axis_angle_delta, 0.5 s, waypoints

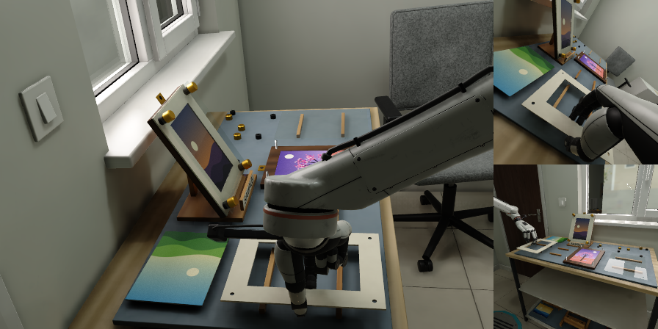R 572 -131 58, 1 2 -100, -9 -100 -2, 34, tips 21 38 176, 34 94 178, 8 94 178, -14 58 81, -31 59 73. Base. Camera 552 486 632, 12 -88 -47, -99 -8 -10

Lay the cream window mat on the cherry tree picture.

position: -2.2 -9.3 3.1; gripper: 2.0; thumb: 0.1 1.4 -0.4; index: -0.1 -0.8 -0.2; middle: 0.0 -0.8 -0.3; ring: 0.0 0.3 -0.2; little: 0.0 0.0 0.0
base: 0.0 0.0 0.0
